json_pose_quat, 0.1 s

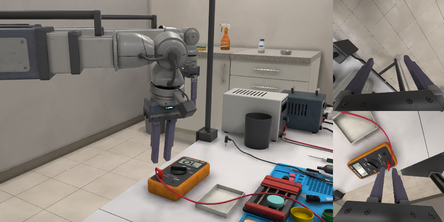R 508 -250 87, 0 19 -98, -100 0 0, 18. L 793 170 83, 0 0 -100, 0 100 0, 80. Camera 251 -856 376, 39 88 -27, 91 -41 0
{"right": {"position": [0.508, -0.250, 0.087], "rotation": [0.068, -0.703, 0.704, 0.067], "gripper": 0.018}, "left": {"position": [0.793, 0.170, 0.083], "rotation": [0.001, 0.000, -1.000, 0.000], "gripper": 0.080}}

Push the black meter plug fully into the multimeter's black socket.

{"right": {"position": [0.507, -0.250, 0.096], "rotation": [0.068, -0.703, 0.704, 0.066]}, "left": {"position": [0.793, 0.170, 0.093]}}
